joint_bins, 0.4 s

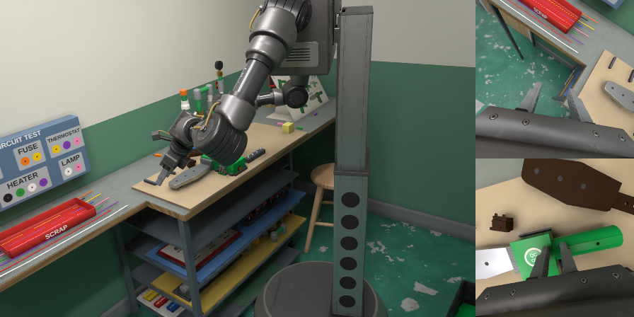R joints 4 6 -18 91 -3 -85 45, 454 -210 77, 17 -7 -98, -40 -92 0, 22. L joints 21 48 -53 114 -31 -62 94, 476 290 187, 58 0 -82, 0 -100 0, 50. Torso joints 946. Base. Camera -134 1411 797, 27 -87 -41, -96 -26 -8

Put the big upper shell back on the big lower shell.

120 130 132 156 127 108 126 51 126 130 127 132 132 127 126 116 128 128 128 128
